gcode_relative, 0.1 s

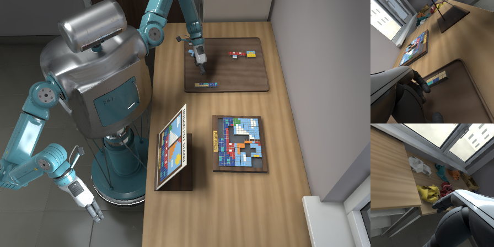R 474 -330 230, 0 0 -100, 100 0 0, 96, tips 15 -12 123, 21 106 124, 4 106 125. L 119 479 43, 1 0 -100, -95 33 -1, 28, tips 16 -17 106, 16 -76 107, 7 -43 74. Base. Camera 1015 -354 1299, -45 36 -82, 65 76 -2

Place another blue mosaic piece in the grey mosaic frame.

T2 G91 G1 X-23.2 Y15.2 Z-1.3 A0.0 B0.0 C1.3 S27.5
